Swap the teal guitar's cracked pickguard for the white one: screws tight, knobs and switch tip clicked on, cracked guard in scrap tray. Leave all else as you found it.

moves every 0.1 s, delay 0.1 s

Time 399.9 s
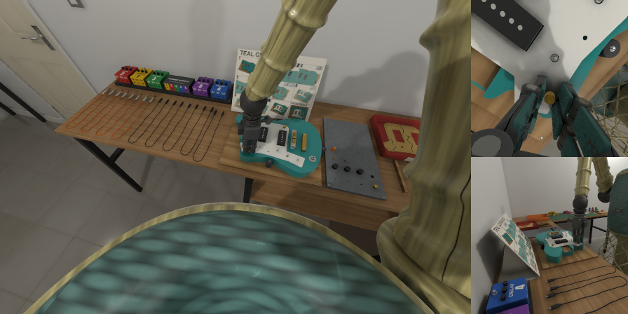C554 R516640366500600500511500401019e546474320 E507555

R500500500500452500500
R501500500500444500500e542510512
R500500500500443500500
R500500500500442500500
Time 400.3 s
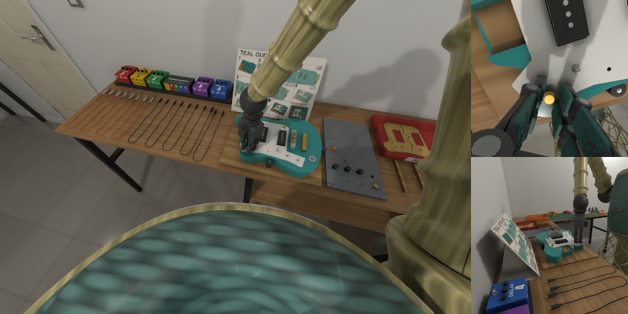C554 R516639366500600500573500432019e557477324 E507555

R499500500499442500500e546518514
R499500500499443500500
R501500500500444501500e544523512
R500500500500443501500
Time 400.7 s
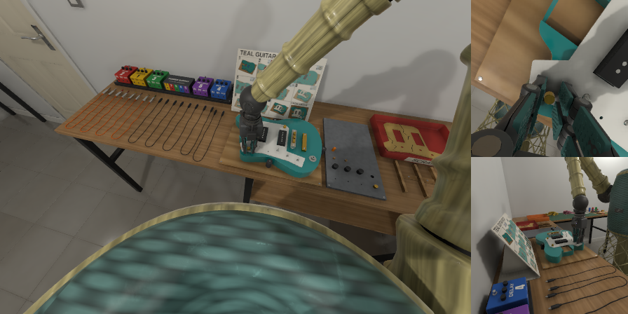C554 R516639366500600499599500514019e576484329 E507555

R499500500500443500500e538526511
R499500500500444500500
R500500500500445500500e530524508
R500500499500446500500
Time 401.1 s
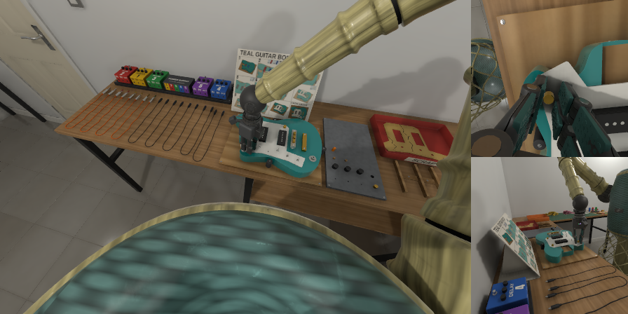C554 R516639366500600499553501585019e593495334 E507555

R499501499500447500500e523523507
R499500500500448500500
R500500500500448500500e519519504
R500500500500448500500
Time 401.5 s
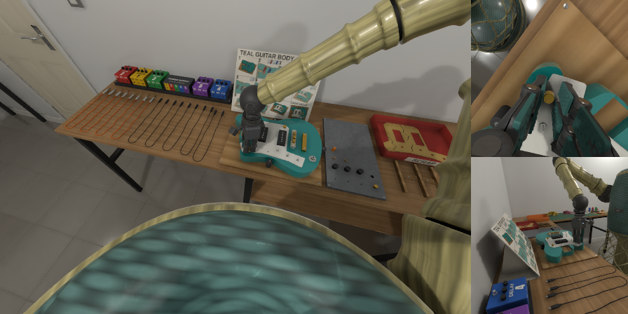C554 R516639366500600500475500597019e604505337 E507555

R499500500500448500500e516519504
R499500500500448500500
R500501499500448500500e514517503
R500500499500448500500
